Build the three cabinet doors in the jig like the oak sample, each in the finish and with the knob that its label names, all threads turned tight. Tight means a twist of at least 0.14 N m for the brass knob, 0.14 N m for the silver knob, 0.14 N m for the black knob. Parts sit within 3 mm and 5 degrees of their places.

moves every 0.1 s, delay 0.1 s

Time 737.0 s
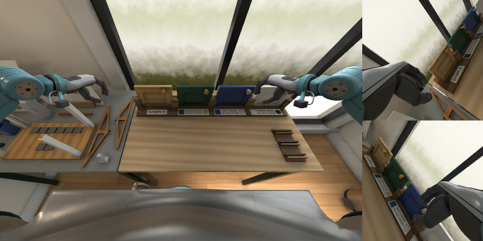C556 R586594343493598519463479591034t515522624i523572626m507571625e630564248 L415594344508598519463521410025t515473624i524433625m506433625e369559249 E500556

hold
hold
hold
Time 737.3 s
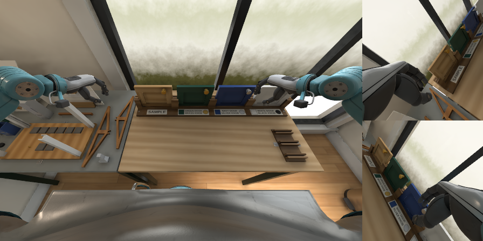C556 R586594343493598519463479591034t515522624i523572626m507571625e630564248 L415594344508598519463521410025t515473624i524433625m506433625e369559249 E500556

done
